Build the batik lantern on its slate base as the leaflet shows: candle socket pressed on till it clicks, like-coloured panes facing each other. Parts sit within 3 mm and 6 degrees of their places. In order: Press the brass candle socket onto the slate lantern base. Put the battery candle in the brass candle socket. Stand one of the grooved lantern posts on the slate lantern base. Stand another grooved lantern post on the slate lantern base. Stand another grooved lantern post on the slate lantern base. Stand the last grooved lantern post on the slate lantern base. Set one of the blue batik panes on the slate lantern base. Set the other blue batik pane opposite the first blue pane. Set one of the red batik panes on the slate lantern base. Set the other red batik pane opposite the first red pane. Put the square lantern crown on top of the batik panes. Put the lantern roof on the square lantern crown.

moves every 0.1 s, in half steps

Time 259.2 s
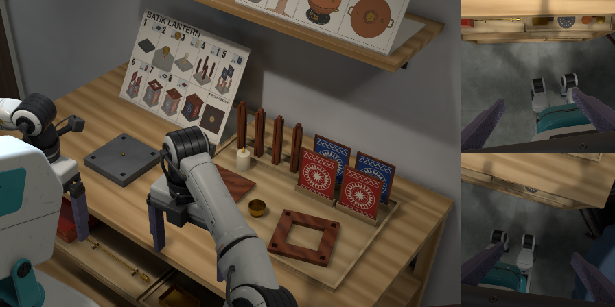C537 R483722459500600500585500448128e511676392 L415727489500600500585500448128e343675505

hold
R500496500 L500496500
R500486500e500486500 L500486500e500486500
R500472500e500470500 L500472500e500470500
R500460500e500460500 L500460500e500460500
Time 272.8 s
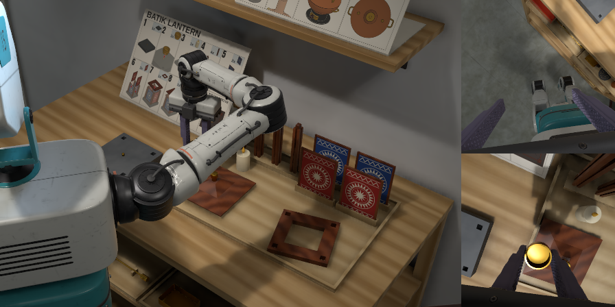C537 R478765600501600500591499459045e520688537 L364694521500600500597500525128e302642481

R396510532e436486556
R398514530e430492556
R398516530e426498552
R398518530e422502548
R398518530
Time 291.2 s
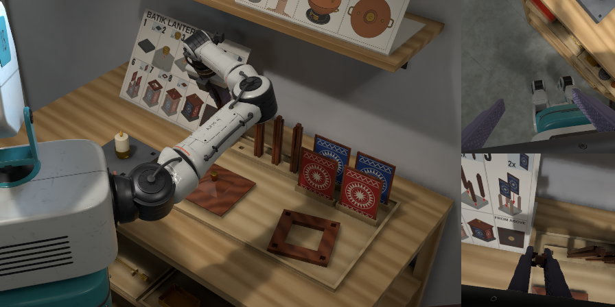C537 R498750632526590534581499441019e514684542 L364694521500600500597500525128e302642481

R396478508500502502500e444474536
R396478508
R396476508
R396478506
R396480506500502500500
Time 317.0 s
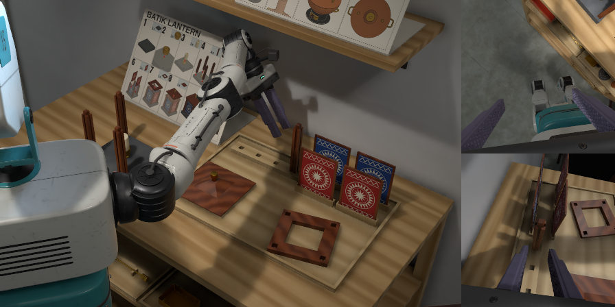C537 R540754606546582466442500419037e497694555 L364694521500600500597500525128e302642481

R516504490500506498500
hold
R500500500
hold
hold
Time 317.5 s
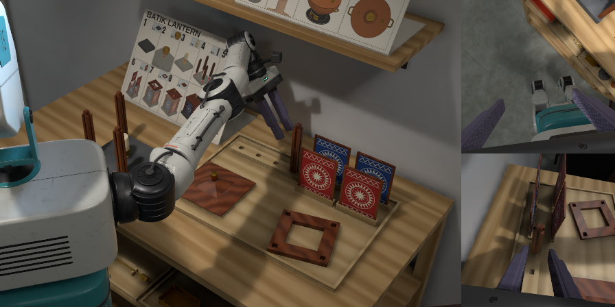C537 R541755606546582466440500420037e498694555 L364694521500600500597500525128e302642481

hold
R516504490
R534508478500498502500
R544512470
R542514470
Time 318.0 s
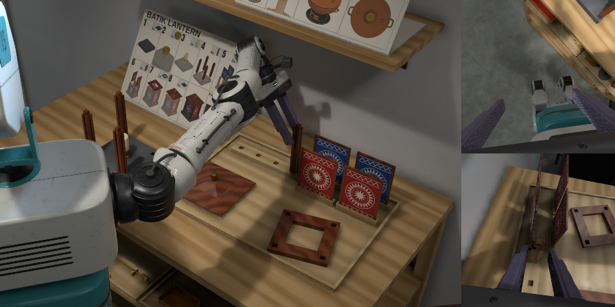C537 R549757601546582466441500419037e505693550 L364694521500600500597500524128e302642481

R532512474
R522508482
R512504492
hold
hold
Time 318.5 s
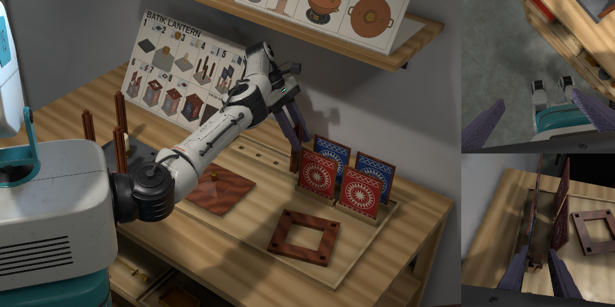C537 R553758598546582466441500419037e511693547 L364694521500600500597500525128e302642481

hold
R500500500500500500462
hold
hold
hold
hold
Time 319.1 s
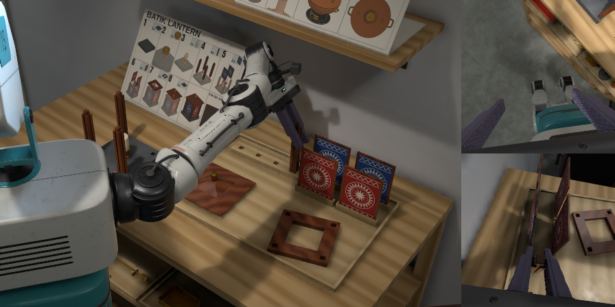C537 R553758598546582467441500419019e511693547 L364694521500600500597500525128e302642481

hold
R498496496
R500484496
R496470498
R482468502498494500500
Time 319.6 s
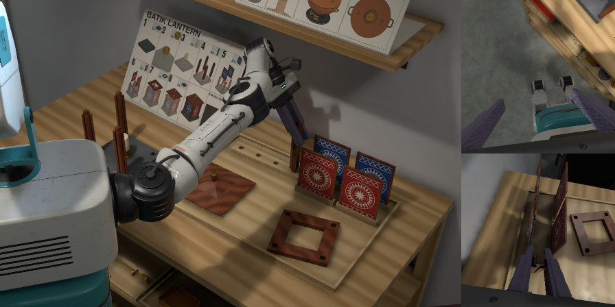C537 R552754598546582467441500419019e511691546 L364694521500600500597500524128e302642481

R464476508500484500500
R446480514500474500500e514470482
R430480518500468500500
R418478520500466500500
R418480520500466502500
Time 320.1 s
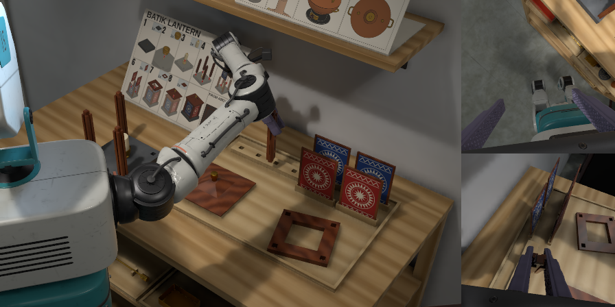C537 R537749602554582479463501407019e514685542 L364694521500600500597500525128e302642481

R420480520498466502500
R418480520498464502500
R416480522500464500500
R418480522500466500500
R418482520500466500500
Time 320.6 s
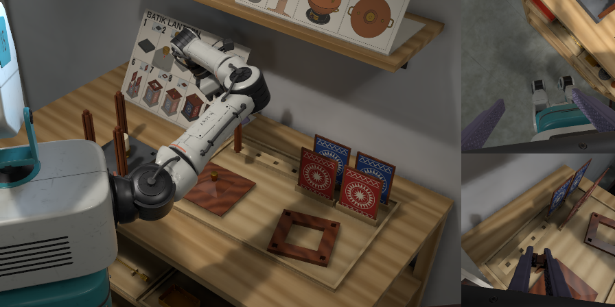C537 R512743608558582500499500400019e511680543 L364694521500600500597500524128e302642481

R416480520500464502500
R416480520500464502500
R416480518500466500500
R416488516500466500500e472480512
R414494516500464500500
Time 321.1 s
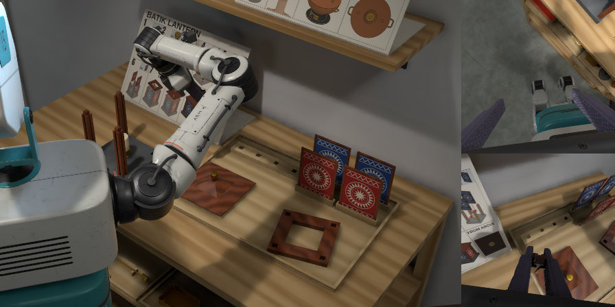C537 R489739613555582519532500405019e505676546 L364694521500600500597500524128e302642481

R414504516500464500500
R414514518500464502500
R414522520500464502500
R416528520500464500500
R416530518500464500500
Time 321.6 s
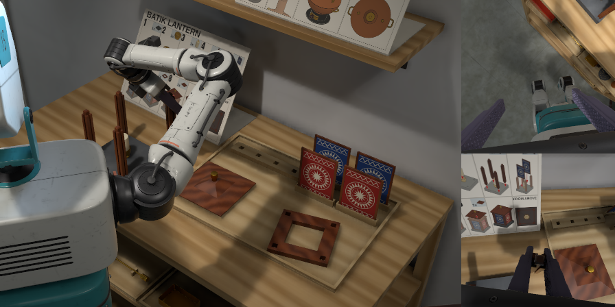C537 R466744618545582536562500422019e496675551 L364694521500600500597500525128e302642481

R420532518500466502500
R432530516500470502500
R448528512500476500500
R470524506500486500500
R488520502500494500500
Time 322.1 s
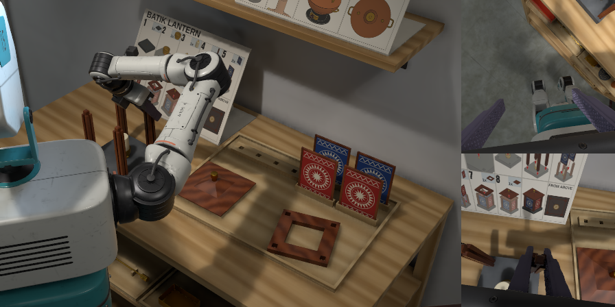C537 R452751622537582544577500436019e490678555 L364694521500600500597500524128e302642481

R498512500
R500504500
Re500494498
R500500500
hold
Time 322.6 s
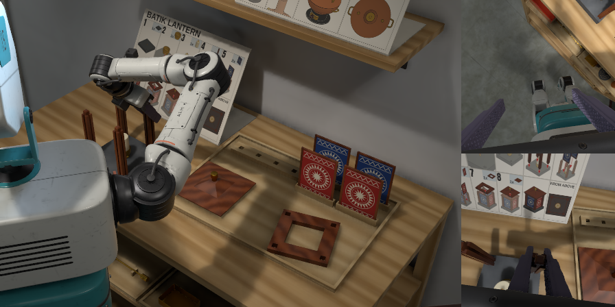C537 R451752622536582544578500437019e490678555 L364694521500600500597500525128e302642481

hold
R506500504
R508500510498500502500
R506500508
hold
hold
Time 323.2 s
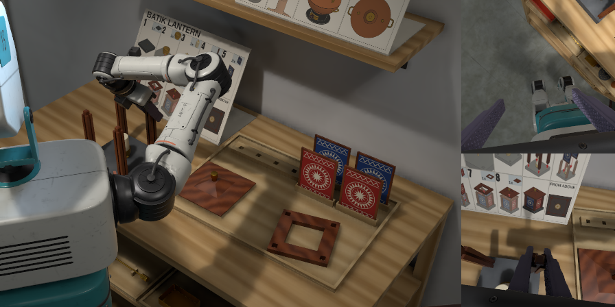C537 R453752623536583544578500437019e490679555 L364694521500600500597500524128e302642481

R500504500500500498500
R500510500
R500516500502498498500
R498516500
R500516500500500500500
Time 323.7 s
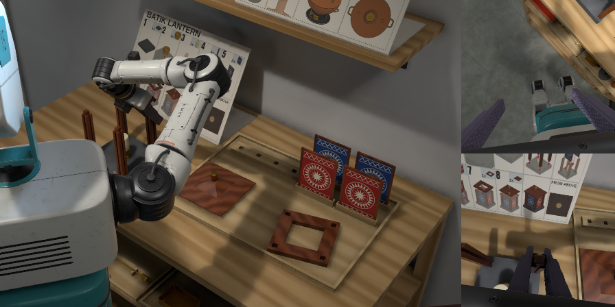C537 R452755623536582545578499438019e490680555 L364694521500600500597500525128e302642481

R500514500
R500508500
hold
hold
R500502500500500500516
hold
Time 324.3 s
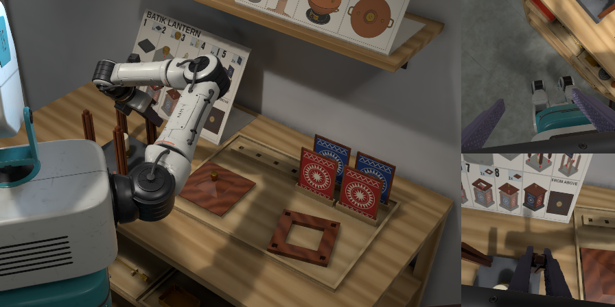C537 R452757623537582544578499437019e490680556 L364694521500600500597500524128e302642481

hold
hold
hold
R500500500
R498490496
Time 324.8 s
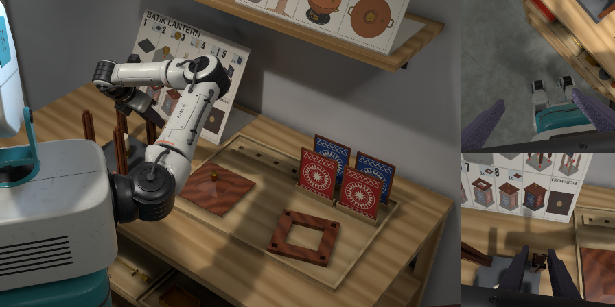C537 R452757623537582544578499437035e489681556 L364694521500600500597500525128e302642481

R492472490
R492460490500502500500
R496464496500504500500
R514466512498512500500
R538460534498522502500
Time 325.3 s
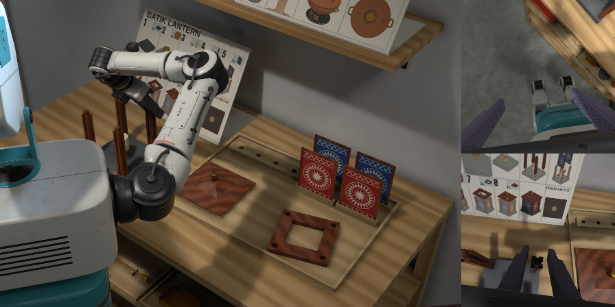C537 R454747623539582541574499432035e489677555 L364694521500600500597500525128e302642481

R558454550498530502500
R572454554500534500500
R580458552500536500500
R588464546500536502500
R590476536500536502500
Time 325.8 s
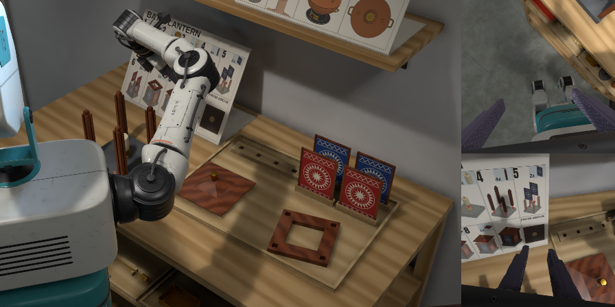C537 R475736637548584525548499412035e484677556 L364694521500600500597500524128e302642481

R592492520500534500500
R592508502500532500500
R596524484502534500500
R596538468502536500500
R590546458500538500500
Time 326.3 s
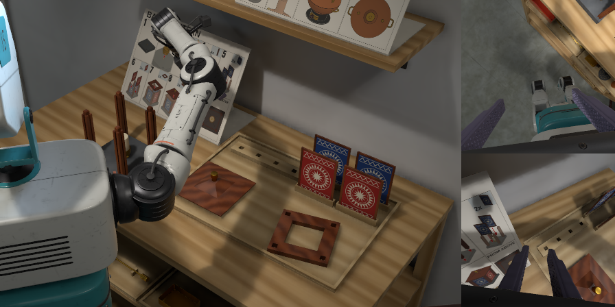C537 R500742633553584508516499401035e488682557 L364694521500600500597500524128e302642481

R582552452500538502500
R576556446500536502500
R576554442500536502500e548514482
R576552440500538502500
R580544444500538502500
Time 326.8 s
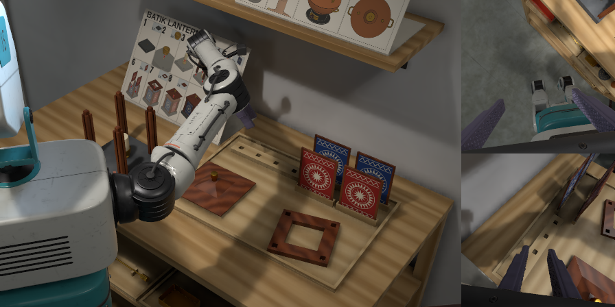C537 R521756618551585490481500402035e500687552 L364694521500600500597500525128e302642481

R588536450500538502500
R594526456500538502500
R596522462500536502500
R590518466502534502500
R580516472502530502500
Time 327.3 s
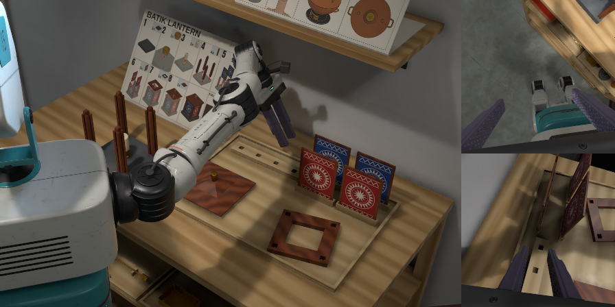C537 R546763606542587474448499414035e506694550 L364694521500600500597500525128e302642481

R564510478502522500500
R540506484500514498500
R522502490500506498500
hold
R504500500
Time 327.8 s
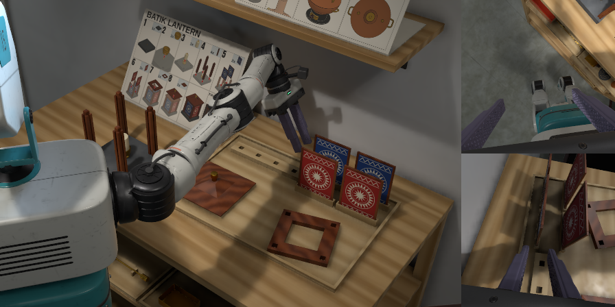C537 R554764603540587470441500419035e503699552 L364694521500600500597500524128e302642481

hold
hold
hold
R518498490
R540498478
R558500464
